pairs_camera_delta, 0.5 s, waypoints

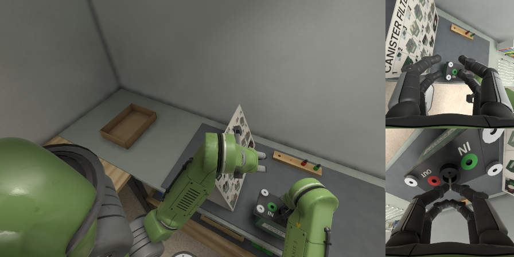R 363 276 603, 34 45 83, -53 -64 56, 1, tips 19 -7 147, 18 10 147, -18 5 146, -18 -7 146. L 184 112 548, 53 25 81, 85 -7 -53, 32, tips 19 24 147, 18 -24 147, -18 -24 147, -18 24 147. Base. Camera 1635, 0 -67 -74

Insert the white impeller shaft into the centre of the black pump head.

R: position x=+0 y=+4 z=+4 rotation rx=+0.1 ry=+0.0 rz=+0.0 grip=-1 thumb thumb_x=+0 thumb_y=+5 thumb_z=-2 index index_x=+0 index_y=-7 index_z=-3 middle middle_x=+0 middle_y=-4 middle_z=-2 ring ring_x=+0 ring_y=+4 ring_z=-2 | L: position x=-1 y=+0 z=+0 grip=+1 index index_x=+0 index_y=+0 index_z=+0 middle middle_x=+0 middle_y=+0 middle_z=+0 ring ring_x=+0 ring_y=+0 ring_z=+0 | base forward=+0 left=+0 turn_left=+0.0
